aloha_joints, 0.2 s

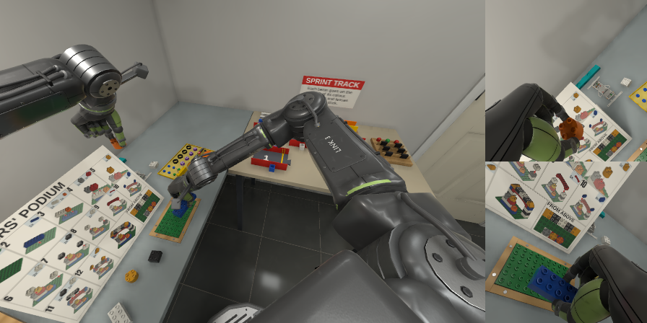R joints 92 27 -121 99 50 -35 62, 507 -40 883, 0 -1 -100, 81 59 -1, 13, tips 16 28 124, 16 67 125, 6 45 63, -10 43 55, -22 42 50. L joints 106 12 -95 72 68 -94 90, 604 60 1136, 0 0 -100, -85 -52 0, 13, tips 15 -29 124, 15 -69 125, 6 -45 62, -10 -42 56, -22 -42 52. Torso joints 466. Base. Camera 96 -41 1438, 62 -36 -70, -50 -87 0
[1.856, 0.202, -1.660, 1.265, 1.194, -1.635, 1.563, 0.13, 0.015, -0.029, 0.124, 0.015, -0.069, 0.125, 0.006, -0.045, 0.062, -0.010, -0.042, 0.056, -0.022, -0.042, 0.052, 1.614, 0.468, -2.110, 1.723, 0.868, -0.614, 1.087, 0.14, 0.016, 0.028, 0.124, 0.016, 0.067, 0.125, 0.006, 0.045, 0.063, -0.010, 0.043, 0.055, -0.022, 0.042, 0.050, 0.466, 0.000, 0.000, 0.000]

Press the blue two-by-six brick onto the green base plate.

[1.855, 0.199, -1.660, 1.261, 1.193, -1.634, 1.561, 0.00, 0.019, -0.064, 0.107, 0.021, -0.032, 0.108, 0.006, -0.045, 0.062, -0.011, -0.042, 0.056, -0.022, -0.042, 0.051, 1.614, 0.469, -2.112, 1.721, 0.870, -0.612, 1.085, 0.00, 0.020, 0.063, 0.108, 0.022, 0.032, 0.109, 0.006, 0.045, 0.063, -0.011, 0.043, 0.056, -0.021, 0.041, 0.051, 0.466, 0.000, 0.000, 0.000]
